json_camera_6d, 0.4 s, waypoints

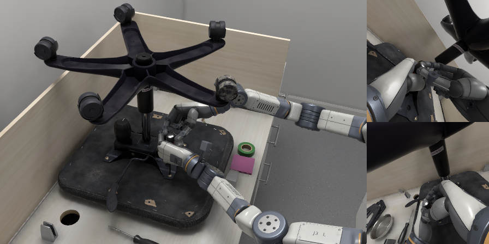R -33 36 1220, -51 83 -22, -82 -39 42, 14, tips 16 26 124, 16 67 125, 6 43 74, -10 40 66, -21 39 59. L -44 23 1290, -9 -65 76, 99 -2 10, 0, tips 17 -65 107, 21 -44 67, 6 -41 66, -11 -33 58, -19 -29 59. Camera 1033, 3 -77 -63
{"right": {"position": [-0.033, 0.036, 1.220], "rotation": [-0.269, -0.393, -0.879, -0.819, -0.387, 0.423], "gripper": 0.014, "thumb": [0.016, 0.026, 0.124], "index": [0.016, 0.067, 0.125], "middle": [0.006, 0.043, 0.074], "ring": [-0.010, 0.040, 0.066], "little": [-0.021, 0.039, 0.059]}, "left": {"position": [-0.044, 0.023, 1.290], "rotation": [0.055, -0.763, -0.645, 0.994, -0.017, 0.105], "gripper": 0.000, "thumb": [0.017, -0.065, 0.107], "index": [0.021, -0.044, 0.067], "middle": [0.006, -0.041, 0.066], "ring": [-0.011, -0.033, 0.058], "little": [-0.019, -0.029, 0.059]}}

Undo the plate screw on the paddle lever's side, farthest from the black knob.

{"right": {"position": [-0.034, 0.039, 1.220], "rotation": [-0.269, -0.392, -0.879, -0.819, -0.387, 0.424], "gripper": 0.013, "thumb": [0.015, 0.026, 0.125], "index": [0.015, 0.068, 0.126], "middle": [0.006, 0.043, 0.074], "ring": [-0.010, 0.040, 0.066], "little": [-0.021, 0.039, 0.060]}, "left": {"position": [-0.044, 0.025, 1.293], "rotation": [0.042, -0.764, -0.644, 0.995, -0.027, 0.098], "gripper": 0.000, "thumb": [0.020, -0.081, 0.095], "index": [0.020, -0.040, 0.066], "middle": [0.007, -0.041, 0.059], "ring": [-0.012, -0.034, 0.057], "little": [-0.018, -0.030, 0.059]}}
